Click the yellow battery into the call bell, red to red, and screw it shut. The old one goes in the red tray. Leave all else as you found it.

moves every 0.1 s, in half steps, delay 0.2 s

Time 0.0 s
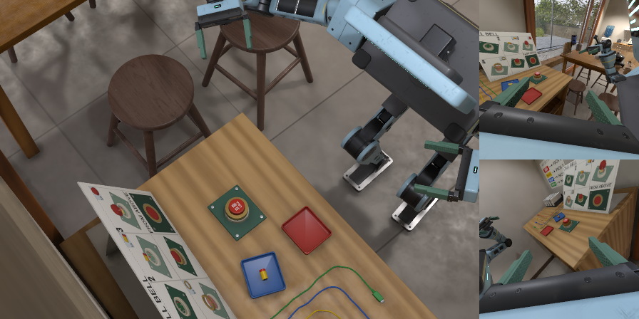C564 R483871500515531406404528494110e508918580 L591857415407519531533510594110e666915371

hold
B503497504
B512490513
B521482524
B527478530
B527479529
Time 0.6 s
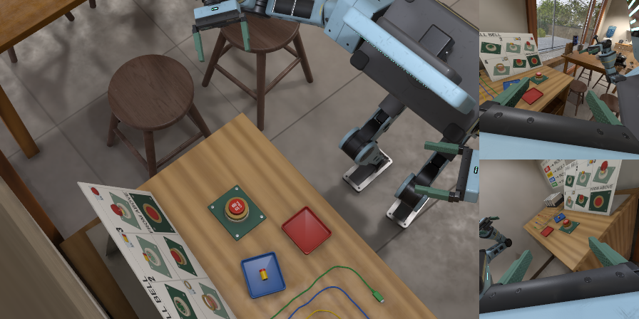C564 R476871492519531407404527490110e499918575 L588857412405519526528510595110e665915371

B520484521
B509493510
hold
hold
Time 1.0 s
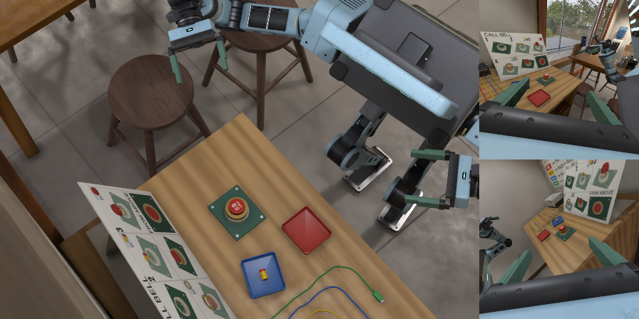C564 R467871483524531408405528485110e484918565 L583857409404519521523510597110e663915372

hold
hold
hold
hold
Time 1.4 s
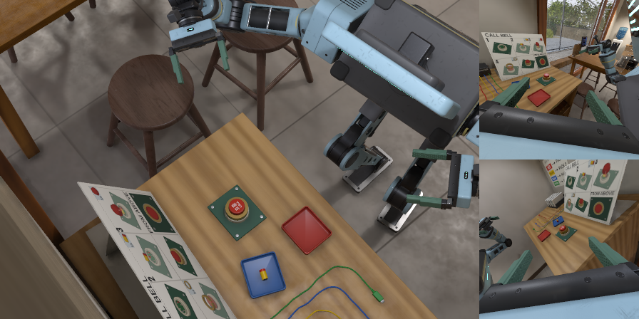C564 R469871483524531408405528485110e485918565 L584857409404519521524510597110e664915372

R513506481510506496500
R524512463520512490494
R531512454525516489500
R534512451525518489500
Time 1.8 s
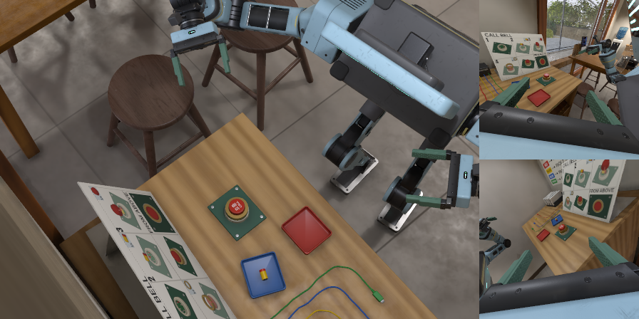C564 R471872479521537410406532491104e484914567 L584857409404519521524510597110e664915372

R534514451526520487496e490422519
R533516452525520489500e486434499
R530514458522520491500e479466473
R528512459519520491500e471494443
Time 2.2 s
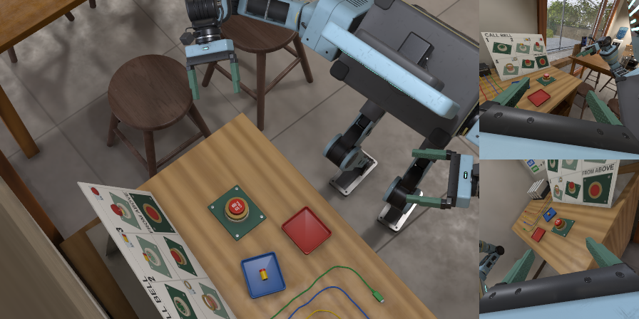C564 R479876468511555417409540514100e482899570 L584857409404519521523510597110e664915372

R527510458517520493500e467510417
R530512455520522493496e467512399
R538518440526530490500e467498369
R547522424533540489497e471476347
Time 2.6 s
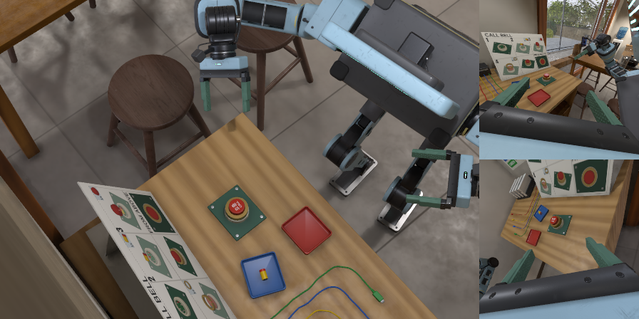C564 R485879459502567425416542535096e476900553 L584857409404519521524510597110e664915372

R545526412538546488500
R538528407539548487496e501440356
R526534408538546485500e513426379
R513538409539544484500e520422399
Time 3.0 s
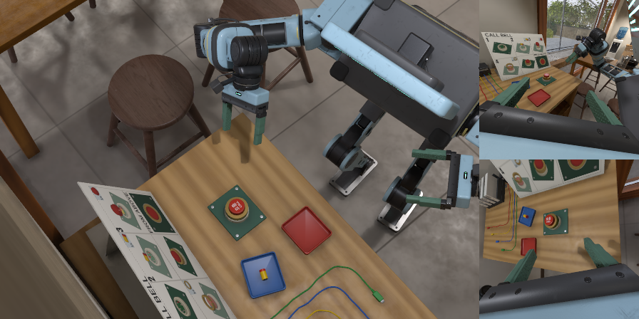C564 R493884442489583446434535566089e473891521 L584857409404519521523510597110e664915372

R496540413541540483500e528426411
R485540417539534481497e537432414
R478536426534526481500e538442429
R473534439529520482500e541450435
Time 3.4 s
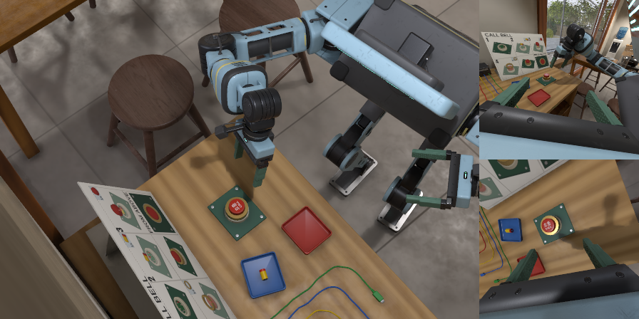C564 R494892423488597477461516590086e479875500 L584857409404519521523510597110e664915372

R472526450525516483500e542462439
R478520460518512487500e539472447 Le503500500
R485514474510508491500e529482464
R491506487503504495500
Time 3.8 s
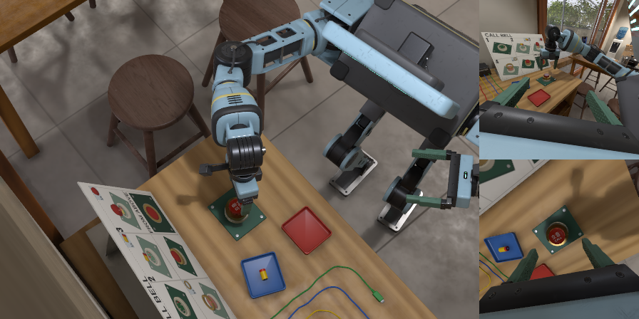C564 R489898411498600499474500597086e489866486 L584857409404519521524510597110e664915372

hold
hold
hold
R500516503499540499497
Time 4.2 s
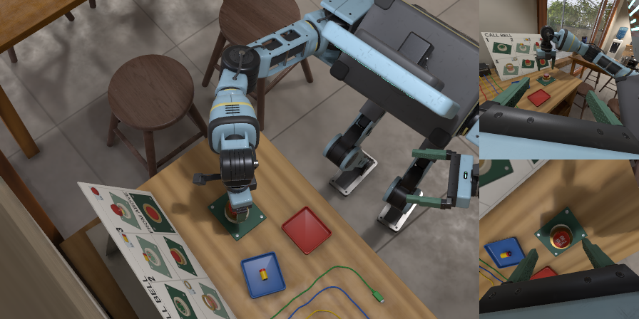C564 R488899410500600500475500597086e490865484 L584857409404519521524510597110e664915372

R501532507499580499500
R501540507499596499500
R501538504497598500500
R501538504499600501500
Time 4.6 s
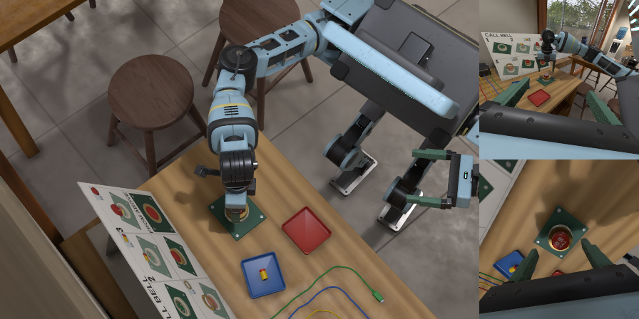C564 R488904411501600500522500598083e488868486 L584857409404519521524510597110e664915372

R500538503499598499497
R500536500499592499500
R500532500499580499500
R500518500500548500500
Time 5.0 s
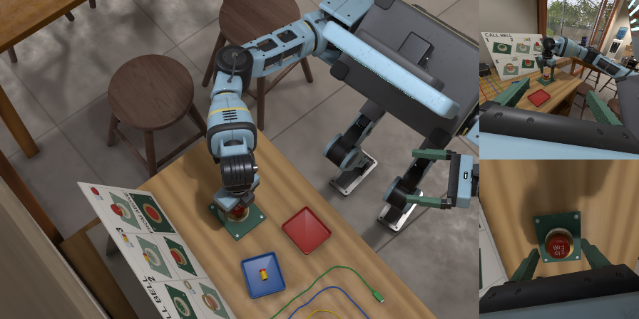C564 R488912412501600499581500559080e486871488 L584857409404519521524510597110e664915372

R500506500500518500500
hold
hold
R500498500501498499492
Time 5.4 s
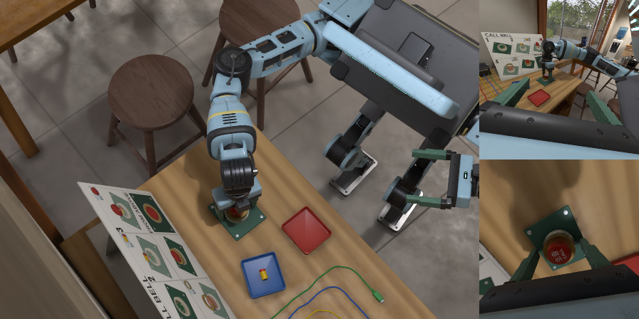C564 R488915412501600500592500540080e486873488 L584857409404519521524510597110e664915372

R500496500501498499467
hold
hold
hold
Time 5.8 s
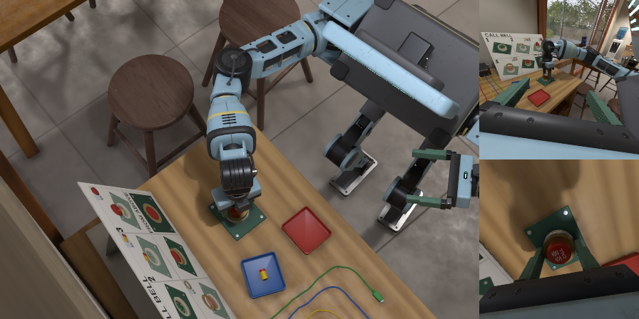C564 R488914412501600500591499541056e486872487 L584857409404519521524510597110e664915372

R500500500500496500500
R500500500500472500500
R500500500500444500500
R500498500500418500500
R500498500500400500500
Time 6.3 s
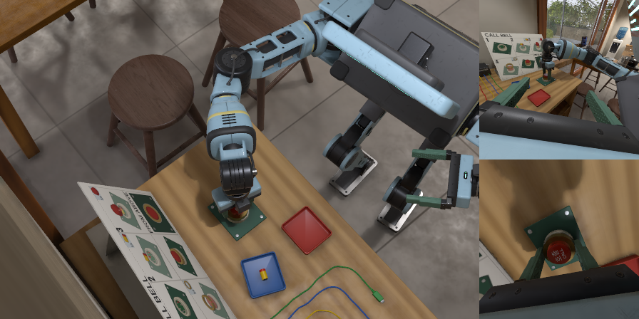C564 R488914412501600500581499559056e486873487 L584857409404519521524510597110e664915372

R500498500500394500500
R500498500501394499500
R500498500501394499500
R500498500501392499500
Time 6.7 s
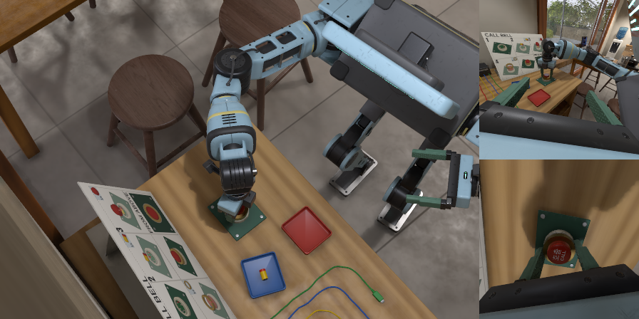C564 R488914412501600500528500596056e486874487 L584857409404519521524510597110e664915372

R500498500500392500500
R500498500500394500500
R500498500500394500500
R500498500500394500500e500498500
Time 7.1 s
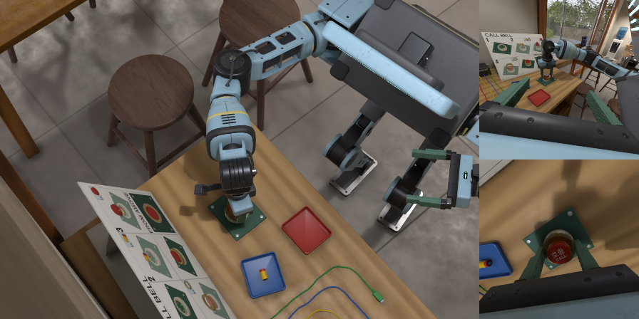C564 R488914412501600500442501582056e486875487 L584857409404519521524510597110e664915372

R500498500500392500500
R500498500500392500500
R500498500500394500500
R500498500500394500500
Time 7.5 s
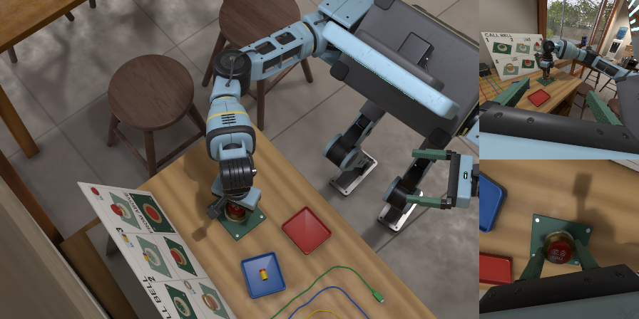C564 R488914412502600500401502516056e486875487 L584857409404519521524510597110e664915372

R500498500500394500500
R500498500500392500500
R500498500500392500500
R500498500500394500500
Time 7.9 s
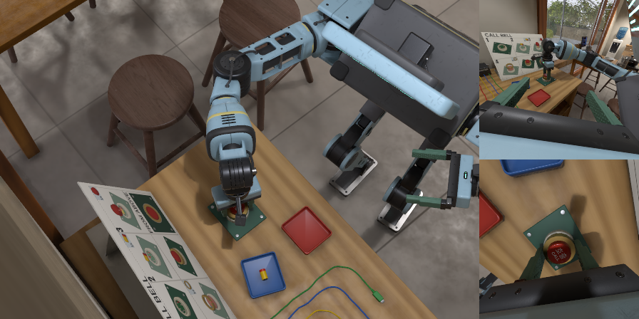C564 R488914412502600500420501440056e486876487 L584857409404519521524510597110e664915372

R500498500500394500500
R500498500500392500500
R500498500500394500500
R500498500500394500500
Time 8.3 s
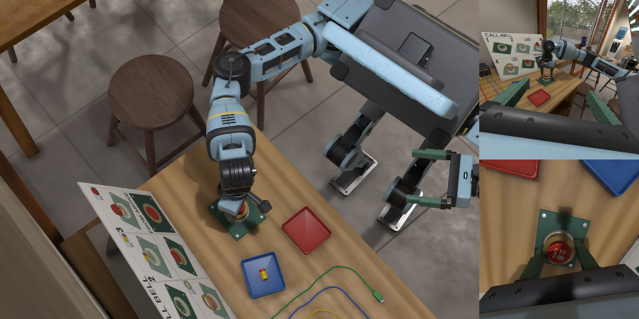C564 R488914412502600500486500401056e486876487 L584857409404519521524510597110e664915372

R500498500500392500500
R500498500500392500500
R500498500500394500500
R500498500500396500500
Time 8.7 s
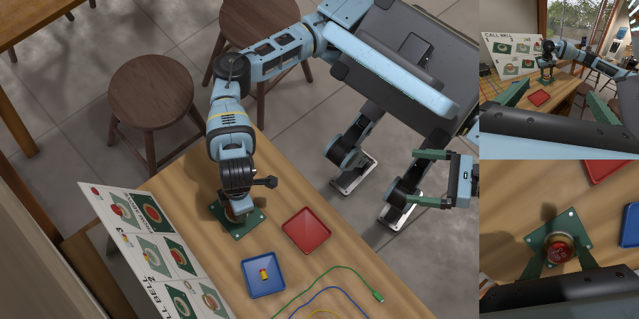C564 R488914412502600500561499421056e486877487 L584857409404519521524510597110e664915372

R500498500500408500500e501490499
R500498500500426500500
R500498500500458500500
R500500500500486500500
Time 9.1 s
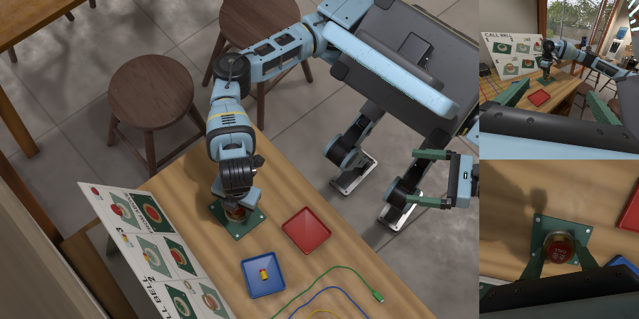C564 R488914412502600500597498477056e486876487 L584857409404519521524510597110e664915373

hold
hold
R500500500500530500510
R500500500500562500500
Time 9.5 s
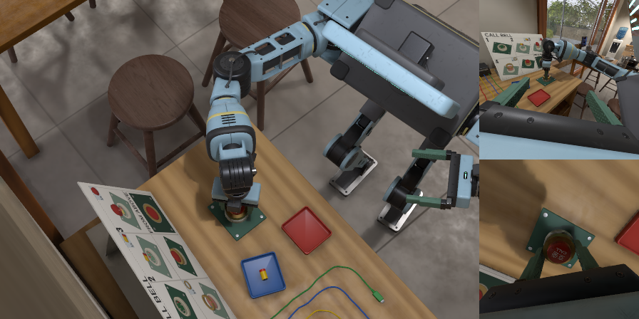C564 R488914412502600500598498483056e486876487 L584857409404519521524510597110e664915373

R500500500500588500500
R500500500500602500500
R500500500500610500500
R500500500500612500500
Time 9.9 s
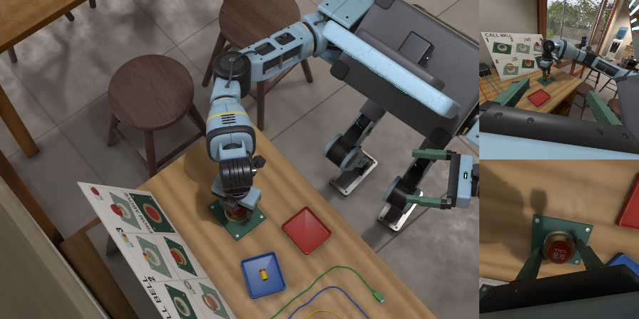C564 R488914412502600500572499430066e486876487 L584857409404519521524510597110e664915373

R500500500500610500500
R500500500500610500500
R500500500500612500500
R500500500500612500500
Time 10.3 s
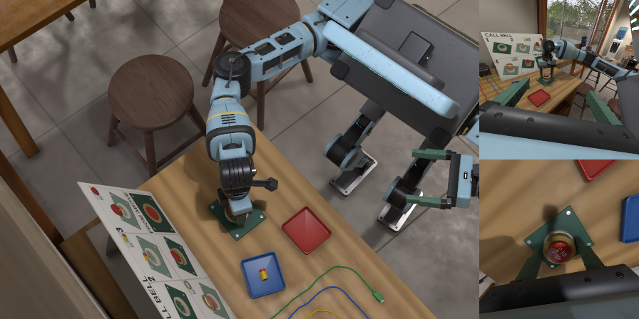C564 R488914412502600500497500400066e486876487 L584857409404519521524510597110e664915373

R500500500500612500500e500490500
R500500500500610500500
R500498500501610501500
R500500500500612500500
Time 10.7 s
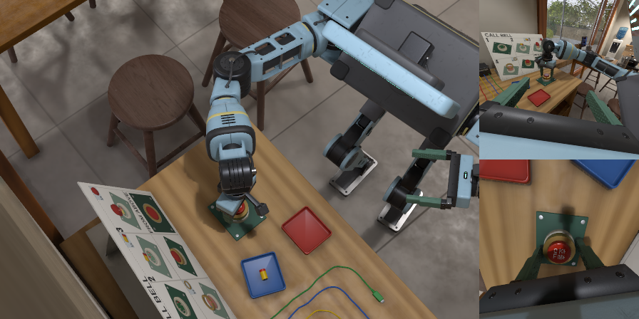C564 R488914412502600500424501435066e486875487 L584857409404519521524510597110e664915372

R500500500499612501500
R500500500500610500500
R500500500500610500500
R500500500500610500500
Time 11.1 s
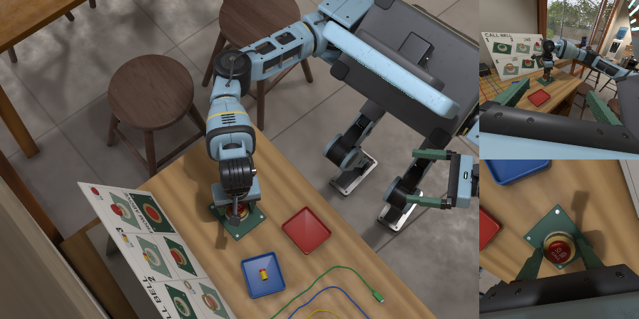C564 R488914412502600500401502512066e486875487 L584857409404519521524510597110e664915372

R500500500500612500500
R500500500500612500500e500492503
R500500500500610500500
R500498500500610500500
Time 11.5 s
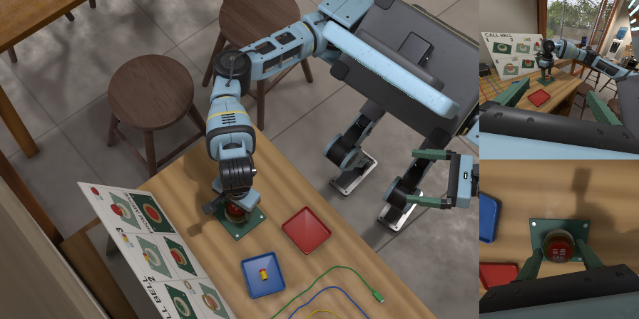C564 R488914412502600500442501581066e486874487 L584857409404519521524510597110e664915372

R500500500500612500500
R500500500501612501500
R500500500500610500500
R500500500500608500500
